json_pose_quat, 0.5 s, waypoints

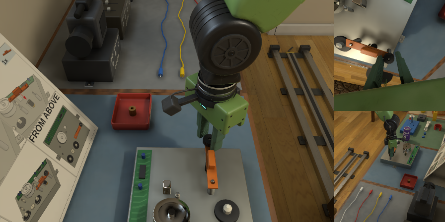R 785 97 74, 0 0 -100, 58 -82 0, 31. Base. Camera 851 473 540, 3 -70 -71, -100 -3 -1
{"arm": {"position": [0.785, 0.097, 0.074], "rotation": [0.002, -0.953, -0.302, 0.001], "gripper": 0.031}, "base": [0.000, 0.000, 0.000]}

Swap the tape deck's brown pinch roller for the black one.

{"arm": {"position": [0.782, 0.097, 0.107], "rotation": [0.001, -0.954, -0.300, 0.001], "gripper": 0.060}}
